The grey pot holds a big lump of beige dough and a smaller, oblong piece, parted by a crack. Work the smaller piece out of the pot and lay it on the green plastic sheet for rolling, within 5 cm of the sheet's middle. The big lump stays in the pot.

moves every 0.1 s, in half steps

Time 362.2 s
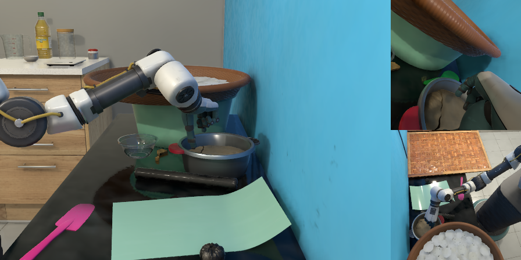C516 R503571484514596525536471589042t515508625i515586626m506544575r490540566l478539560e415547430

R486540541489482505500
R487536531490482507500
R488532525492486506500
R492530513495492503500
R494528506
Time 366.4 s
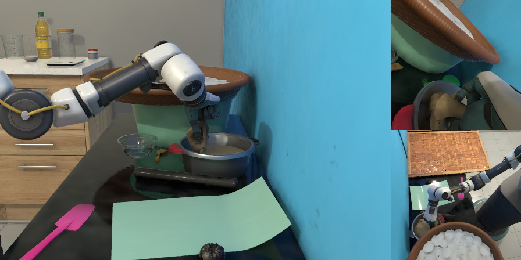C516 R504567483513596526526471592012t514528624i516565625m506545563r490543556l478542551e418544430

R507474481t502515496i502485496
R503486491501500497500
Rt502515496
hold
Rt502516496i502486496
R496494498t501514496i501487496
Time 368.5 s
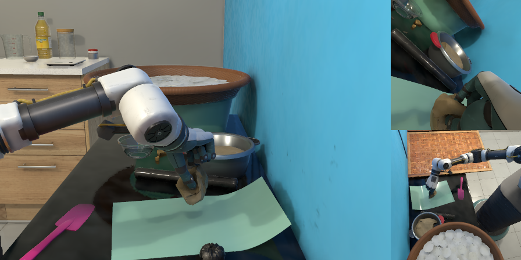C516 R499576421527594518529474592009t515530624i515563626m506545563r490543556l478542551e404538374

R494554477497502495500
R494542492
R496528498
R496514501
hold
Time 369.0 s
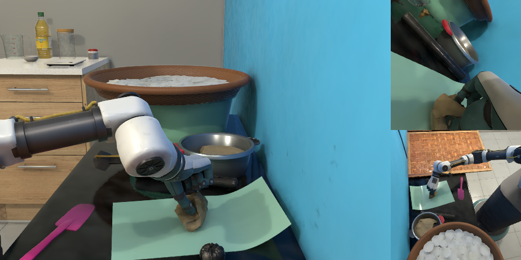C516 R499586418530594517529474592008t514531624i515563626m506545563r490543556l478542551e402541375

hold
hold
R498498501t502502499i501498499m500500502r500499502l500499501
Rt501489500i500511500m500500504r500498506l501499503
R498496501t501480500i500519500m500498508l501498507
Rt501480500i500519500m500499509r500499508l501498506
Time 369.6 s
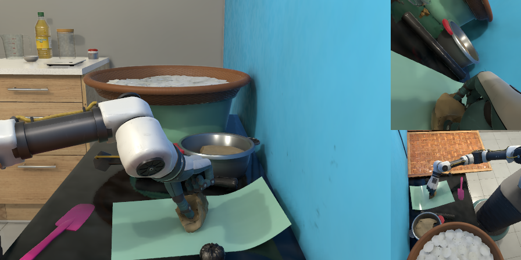C516 R499586418529594517529475592021t515523624i515572626m506544567r490541561l479541554e402541375

R497492502t501482499i500515499m500500507
R497480502t501488499i500510499r500499503l500499502
R496466501499500498500i500502500r500500501
R497444502499498498500t500502501i500498501l500500501
R494428506500494500500t500505501i500496501
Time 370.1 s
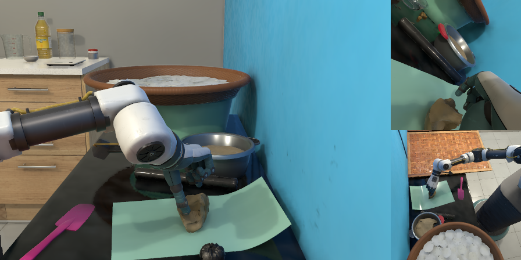C516 R499579418530594516528475592044t516506624i515586626m506544574r490540566l478539559e402539372

R494414509500488500500i500497500
R490412514500484500500
R489420519500482500500
R487438521500486500500
R491464516500492500500
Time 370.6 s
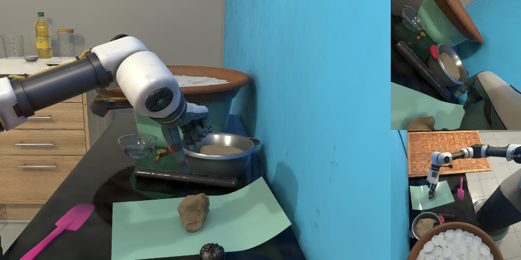C516 R497562422528594520517475595039t516509624i515583625m506544574r490540566l478539559e406531369

R494484506
hold
hold
hold
hold
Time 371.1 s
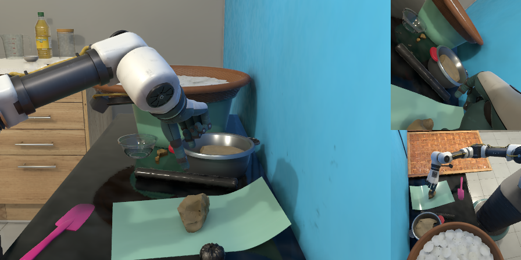C516 R497561422527594520517475595039t516509624i515583625m506544574r490540566l478539559e406531369

hold
hold
hold
hold
hold
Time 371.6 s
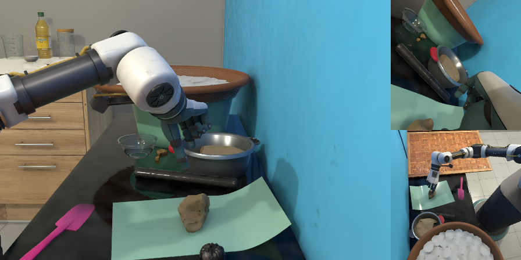C516 R497561422527594520517475595039t516509624i515583625m506544574r490540566l478539559e406531369

done
